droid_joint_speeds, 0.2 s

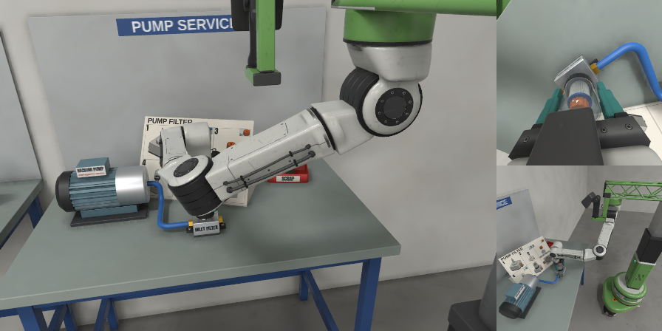R joints -88 64 87 85 -64 -90 -150, 711 321 939, 0 -1 -100, 45 90 0, 66. Torso joints 539. Base. Camera -266 331 1508, 90 -14 -42, -16 -99 -3

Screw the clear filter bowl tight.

[0.00, 0.00, 0.00, 0.00, 0.00, 0.00, -0.03, 0.30, 0.000, 0.000, 0.000, 0.00]
